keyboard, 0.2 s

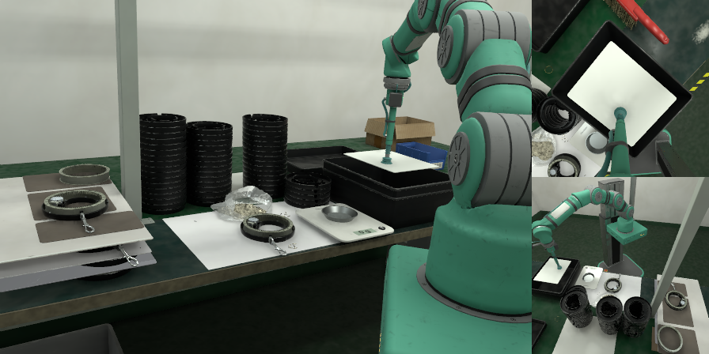R 354 326 1293, 0 100 0, 98 0 -18, 0. Camera 467, 1 28 96, 100 -5 0

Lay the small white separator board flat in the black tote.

> f9 s1
